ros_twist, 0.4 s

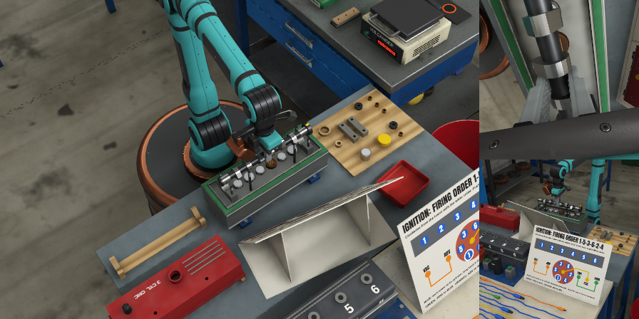R 512 -82 167, 0 0 -100, 100 -5 0, 21. Camera 1324 -681 1553, -49 31 -81, 61 79 -7

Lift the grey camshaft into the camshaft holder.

twist: {linear: {x: -0.016, y: -0.121, z: 0.179}, angular: {x: 0.00, y: 0.00, z: 0.00}}
gripper: {position: 0.000}
